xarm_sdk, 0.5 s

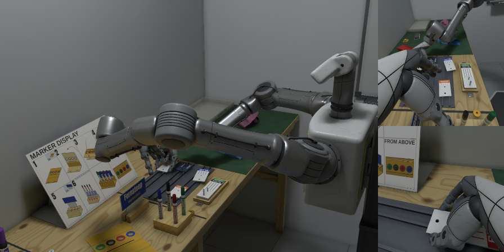R 785 -48 16, -1 57 -82, 100 -1 -2, 30, tips 13 16 134, 16 78 135, 7 48 73, -11 43 64. L 621 221 209, -47 -17 -87, -35 94 0, 104, tips 9 10 133, 25 -112 135, 7 -113 135, -11 -113 131. Base. Camera -184 1319 916, 48 -79 -39, -86 -51 -3
right.set_servo_cartesian([784.5, -48.0, 16.4, -178.5, -34.9, 88.5])
right.set_gripper_position(249)
right.move_thumb(13.0, 16.3, 133.7)
right.move_index(15.7, 78.2, 135.0)
right.move_middle(6.9, 47.5, 72.6)
right.move_ring(-10.7, 43.5, 64.4)
left.set_servo_cartesian([621.1, 221.0, 209.3, -179.8, -29.8, -159.8])
left.set_gripper_position(850)
left.move_thumb(8.8, 10.0, 133.1)
left.move_index(24.9, -112.4, 134.9)
left.move_middle(6.5, -112.6, 135.3)
left.move_ring(-11.4, -113.2, 131.3)
base.move(0.0, 0.0, 0.0)

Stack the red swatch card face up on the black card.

right.set_servo_cartesian([763.7, -41.8, 45.9, -178.9, -34.9, 88.6])
right.set_gripper_position(127)
right.move_thumb(15.0, 44.5, 127.7)
right.move_index(19.4, 52.2, 127.8)
right.move_middle(6.9, 48.6, 67.6)
right.move_ring(-10.7, 45.2, 60.5)
left.set_servo_cartesian([621.5, 221.0, 209.1, -179.9, -29.8, -159.8])
left.move_thumb(8.8, 9.9, 133.1)
left.move_index(24.9, -112.5, 134.8)
left.move_middle(6.5, -112.5, 135.3)
base.move(0.1, 0.0, 0.0)
